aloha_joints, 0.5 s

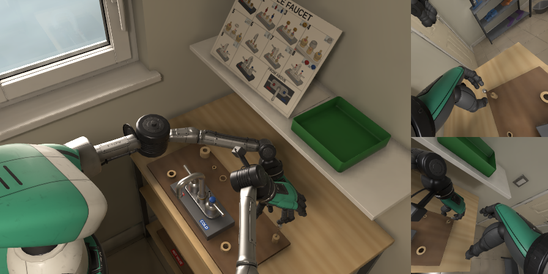R joints 101 17 -87 84 -118 82 -112, 570 27 327, 0 0 -100, 100 0 0, 96, tips 15 -12 123, 21 106 124, 4 106 125, -13 107 122, -28 104 102. L joints 87 23 -95 46 123 -59 -59, 633 105 162, -3 0 -100, -33 94 1, 30, tips 15 -24 125, 24 -70 125, 6 -69 125, -10 -40 66, -21 -39 60. Torso joints 303. Base. Camera 195 -479 1237, 22 65 -73, 95 -31 2
[1.525, 0.400, -1.654, 0.797, 2.144, -1.036, -1.021, 0.31, 0.015, -0.024, 0.125, 0.024, -0.070, 0.125, 0.006, -0.069, 0.125, -0.010, -0.040, 0.066, -0.021, -0.039, 0.060, 1.769, 0.298, -1.512, 1.470, -2.051, 1.428, -1.950, 1.00, 0.015, -0.012, 0.123, 0.021, 0.106, 0.124, 0.004, 0.106, 0.125, -0.013, 0.107, 0.122, -0.028, 0.104, 0.102, 0.303, 0.000, 0.000, 0.000]

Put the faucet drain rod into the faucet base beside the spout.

[1.500, 0.334, -1.663, 0.733, 2.105, -0.947, -0.944, 0.32, 0.015, -0.024, 0.125, 0.024, -0.070, 0.125, 0.006, -0.070, 0.125, -0.010, -0.040, 0.066, -0.021, -0.039, 0.060, 1.769, 0.299, -1.511, 1.471, -2.051, 1.428, -1.950, 1.00, 0.015, -0.012, 0.123, 0.021, 0.106, 0.124, 0.004, 0.106, 0.125, -0.013, 0.107, 0.122, -0.028, 0.104, 0.102, 0.303, 0.000, 0.000, 0.000]
